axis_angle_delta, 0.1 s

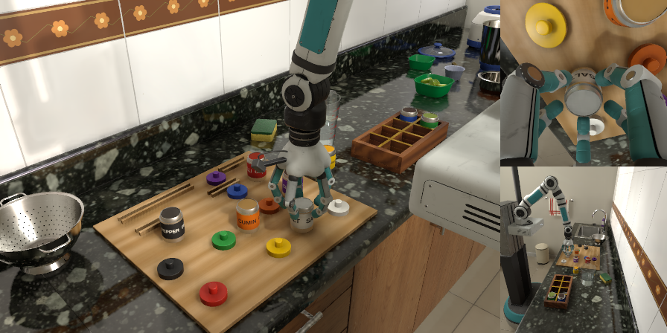R 455 54 919, 0 0 -100, 25 -97 0, 56, tips 0 -36 147, 34 -11 147, 21 29 147, -21 29 147, -34 -11 147. Base. Camera -30 664 1463, 63 -60 -50, -70 -71 -3

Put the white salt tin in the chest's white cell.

position: 0.0 0.0 -0.1; gripper: 5.4; thumb: 0.0 0.2 0.0; index: -0.1 0.0 0.0; middle: -0.1 -0.1 0.0; ring: 0.2 -0.2 0.0; little: 0.2 0.1 0.0
